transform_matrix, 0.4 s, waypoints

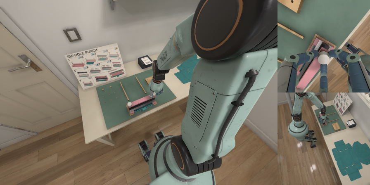R 329 -86 899, 1 1 -100, -100 -1 -1, 32, tips 0 -24 146, 20 11 146, -21 12 146. Base. Head -26 56. Camera 39 179 1469, 51 -25 -83, -44 -90 0
matrix: 0.011 -1.000 0.006 0.329 -1.000 -0.011 0.005 -0.086 -0.005 -0.006 -1.000 0.899; gripper: 0.032; thumb: 0.000 -0.024 0.146; index: 0.020 0.011 0.146; middle: -0.021 0.012 0.146
base: 0.000 0.000 0.000
head: -0.453 0.974

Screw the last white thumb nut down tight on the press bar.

matrix: 0.733 -0.681 0.000 0.329 -0.681 -0.733 0.007 -0.085 -0.005 -0.005 -1.000 0.899; gripper: 0.035; thumb: 0.000 -0.026 0.147; index: 0.022 0.012 0.146
base: 0.000 -0.001 0.001
